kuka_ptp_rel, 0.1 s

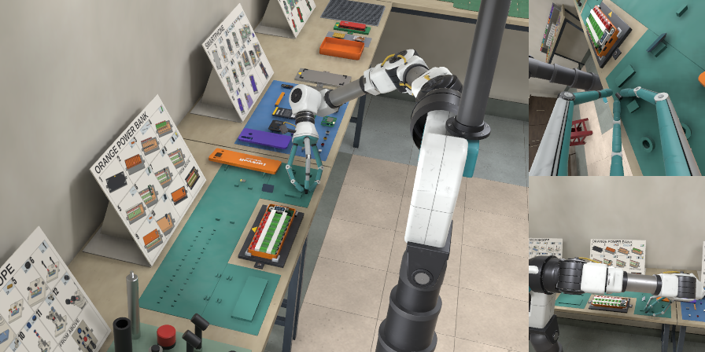R joints 51 73 -90 58 -39 90 -141, 363 -429 15, -25 76 -60, 19 -57 -80, 17, tips 0 -16 199, 12 7 199, -13 7 199. Torso joints 404. Base. Camera 65 1356 1227, 20 -81 -55, -96 -27 6

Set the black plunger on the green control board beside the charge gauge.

PTP_REL {A1 -0.06, A2 -0.14, A3 0.00, A4 -0.14, A5 0.01, A6 -0.03, A7 -0.04}
GRIP(10.4)
